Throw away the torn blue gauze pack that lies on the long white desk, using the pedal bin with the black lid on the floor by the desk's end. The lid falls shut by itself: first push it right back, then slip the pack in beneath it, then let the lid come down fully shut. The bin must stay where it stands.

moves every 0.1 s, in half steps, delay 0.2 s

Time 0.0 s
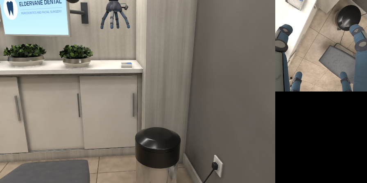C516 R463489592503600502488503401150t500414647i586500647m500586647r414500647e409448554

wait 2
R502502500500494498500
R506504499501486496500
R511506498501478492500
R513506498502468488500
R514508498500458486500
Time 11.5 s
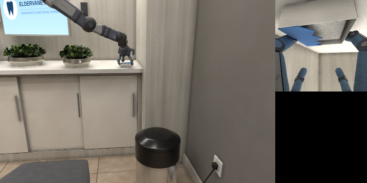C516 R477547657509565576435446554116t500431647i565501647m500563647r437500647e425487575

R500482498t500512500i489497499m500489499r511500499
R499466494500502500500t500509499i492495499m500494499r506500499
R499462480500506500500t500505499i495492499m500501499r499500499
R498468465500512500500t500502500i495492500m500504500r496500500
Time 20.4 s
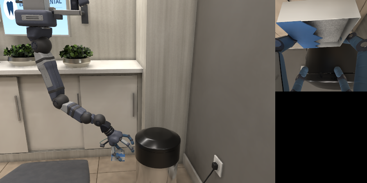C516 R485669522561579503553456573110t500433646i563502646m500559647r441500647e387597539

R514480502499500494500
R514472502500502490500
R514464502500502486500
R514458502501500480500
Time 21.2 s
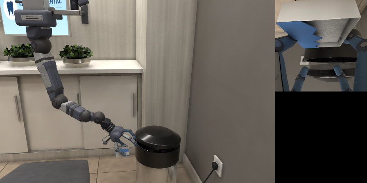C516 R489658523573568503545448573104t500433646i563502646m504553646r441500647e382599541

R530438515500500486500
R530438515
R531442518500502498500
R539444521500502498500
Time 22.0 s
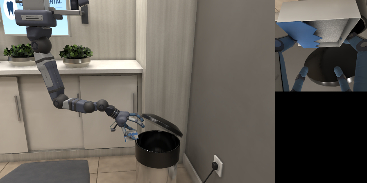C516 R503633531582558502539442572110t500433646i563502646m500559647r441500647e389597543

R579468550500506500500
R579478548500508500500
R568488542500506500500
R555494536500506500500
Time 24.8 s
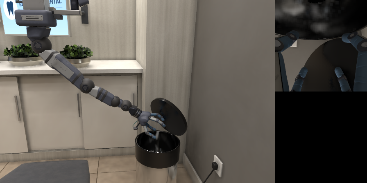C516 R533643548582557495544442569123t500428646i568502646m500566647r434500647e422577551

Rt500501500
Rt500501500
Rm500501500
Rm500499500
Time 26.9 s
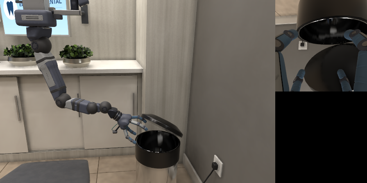C516 R499643526579561502541444572130t500427647i573501647m500573647r428500647e386598541

R470582483501500504500
R476574486
R478560488500500502500
R477546490500500502500
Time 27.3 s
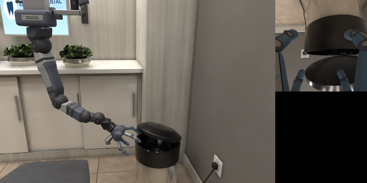C516 R492660522577563503542445572130t500427647i573501647m500573647r428500647e384598539

R477534492
R469524493
R461514493m499501500
R451498492
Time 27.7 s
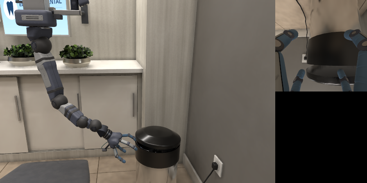C516 R486668520577564503542445572130t500427647i573501647m500573647r428500647e383599539

R443480490
R437466489
R435458489
R449464489
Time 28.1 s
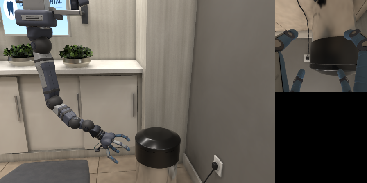C516 R474664518577564503542445572130t500427647i573501647m500573647r428500647e371601543

R467476492500500500500
R485488495
R496496499
hold
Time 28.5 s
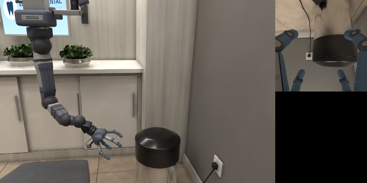C516 R465658516577564503543446572130t500427647i573501647m500573647r428500647e365602547

hold
R500500500
hold
hold
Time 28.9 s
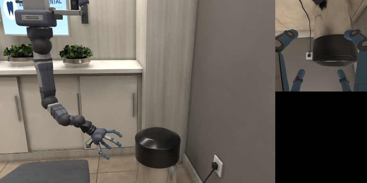C516 R465658516577564503543445572130t500427647i573501647m500573647r428500647e365602547

hold
hold
hold
hold
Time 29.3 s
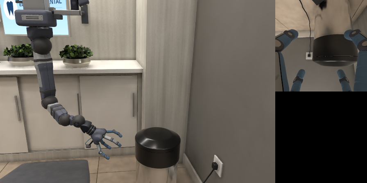C516 R465658516577564503543445572130t500427647i573501647m500573647r428500647e365602547

done
